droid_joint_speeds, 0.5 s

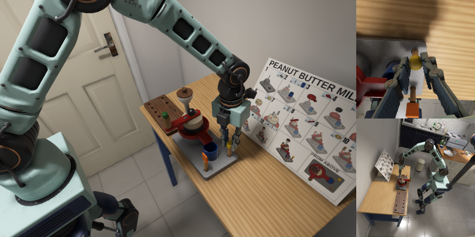R joints 17 44 -1 95 1 41 -30, 533 -164 97, 0 0 -100, 20 -98 0, 22. Torso joints 410. Base. Camera 190 -466 640, 36 65 -67, 79 -59 -16

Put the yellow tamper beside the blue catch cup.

[0.00, -0.01, 0.00, 0.00, 0.00, 0.00, 0.00, 0.76, 0.000, 0.000, 0.000, 0.000]
